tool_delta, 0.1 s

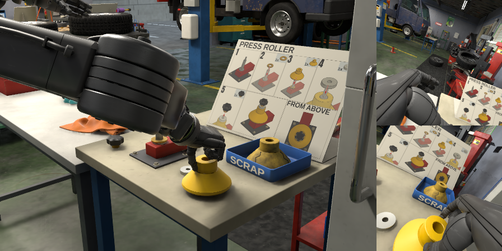R 35 361 809, 5 95 30, 87 -18 45, 27, tips 13 11 105, 12 65 105, 5 37 57, -9 34 52, -17 33 47. L -312 54 1190, 83 47 -28, -33 3 -94, 81, tips 13 10 103, 18 -89 104, 3 -89 105, -11 -90 102, -24 -88 86. Base. Camera 427, 0 32 95, 100 1 0

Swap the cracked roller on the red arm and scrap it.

R518506468501501494485t502524495i503477494m500500498r500500498l500500498 L500500500500500500500 B500500500
